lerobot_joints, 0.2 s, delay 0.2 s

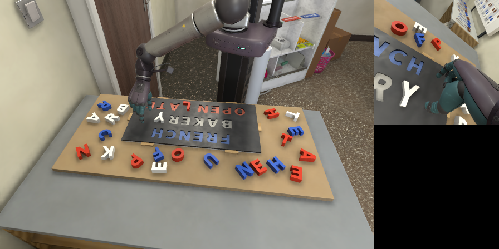R joints -17 75 -59 98 -61 -64 72, 579 -141 73, 0 0 -100, 97 25 0, 42, tips 15 7 124, 15 86 125, 6 43 74, -10 40 65, -22 40 57. Torso joints 778. Base. Camera 1062 348 682, -60 -36 -71, -50 86 -2
{"j1.pos": -17.4, "j2.pos": 74.9, "j3.pos": -59.4, "j4.pos": 98.0, "j5.pos": -60.6, "j6.pos": -63.7, "j7.pos": 71.7, "grip.pos": 44, "thumb_x.pos": 14.8, "thumb_y.pos": 7.3, "thumb_z.pos": 124.5, "index_x.pos": 14.6, "index_y.pos": 86.1, "index_z.pos": 125.4, "middle_x.pos": 6.3, "middle_y.pos": 43.2, "middle_z.pos": 73.8, "ring_x.pos": -9.9, "ring_y.pos": 40.4, "ring_z.pos": 65.3, "little_x.pos": -21.9, "little_y.pos": 39.9, "little_z.pos": 57.2, "t1.pos": 777.8, "forward.pos": 0.0, "left.pos": 0.0, "turn_left.pos": 0.0}

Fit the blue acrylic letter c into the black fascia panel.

{"j1.pos": -4.3, "j2.pos": 81.4, "j3.pos": -60.8, "j4.pos": 71.6, "j5.pos": -67.9, "j6.pos": -64.3, "j7.pos": 82.9, "grip.pos": 43, "thumb_x.pos": 14.8, "thumb_y.pos": 8.0, "thumb_z.pos": 124.5, "index_x.pos": 14.6, "index_y.pos": 86.9, "index_z.pos": 125.4, "middle_x.pos": 6.3, "middle_y.pos": 43.5, "middle_z.pos": 73.6, "ring_x.pos": -9.9, "ring_y.pos": 40.5, "ring_z.pos": 65.8, "little_x.pos": -21.8, "little_y.pos": 40.0, "little_z.pos": 58.3, "t1.pos": 778.5, "forward.pos": 0.0, "left.pos": 0.0, "turn_left.pos": 0.0}
